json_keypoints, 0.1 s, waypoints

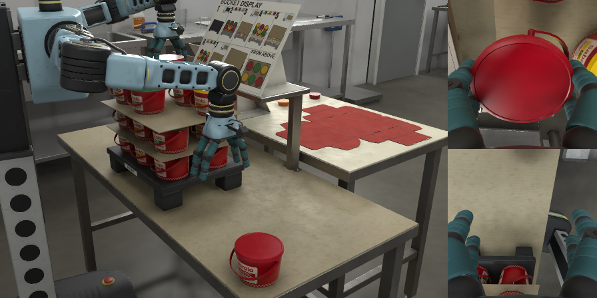R 355 -480 212, -1 2 -100, -97 -23 1, 112, tips 18 -66 131, 19 66 131, -19 66 131, -19 -66 131. L 418 104 360, 0 1 -100, -96 -27 0, 104, tips 20 60 132, 19 -61 132, -19 -61 132, -19 61 132. Base. Camera -66 -1444 675, 38 85 -37, 91 -41 -1
{"right": {"points": [356.7, -481.8, 332.1, 419.0, -464.5, 211.5, 291.0, -495.2, 212.8], "thumb": [18.5, -65.5, 131.1], "index": [18.6, 66.1, 131.0], "middle": [-18.6, 66.1, 131.3], "ring": [-18.6, -65.5, 131.4]}, "left": {"points": [418.0, 103.3, 480.1, 357.9, 87.4, 360.2, 477.5, 121.6, 360.2], "thumb": [19.6, 59.7, 132.2], "index": [18.6, -61.0, 132.3], "middle": [-18.6, -61.3, 132.2], "ring": [-18.6, 60.8, 132.1]}, "base": [0.0, 0.0, 0.000]}

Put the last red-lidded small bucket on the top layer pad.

{"right": {"points": [366.2, -571.2, 295.3, 429.2, -555.6, 174.8, 301.1, -586.2, 175.8], "thumb": [18.4, -65.6, 131.1], "middle": [-18.6, 65.7, 131.7], "ring": [-18.6, -64.7, 131.7]}, "left": {"points": [412.2, 88.9, 474.0, 359.6, 73.9, 354.0, 464.9, 103.8, 354.1], "thumb": [18.8, 20.6, 134.2], "index": [20.6, 2.1, 127.3], "middle": [-16.6, 2.7, 127.1], "ring": [-16.6, -2.2, 127.1]}, "base": [0.6, 0.1, 0.000]}
